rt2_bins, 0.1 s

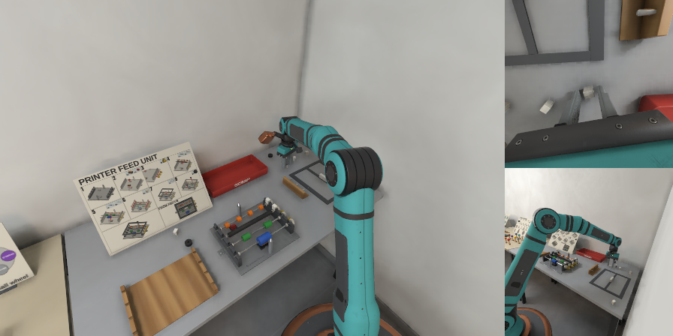R 660 -524 27, 0 0 -100, 11 99 0, 31. Camera 143 375 793, 51 -61 -61, -78 -63 -1

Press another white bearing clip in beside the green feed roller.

0 128 128 128 128 128 128 184
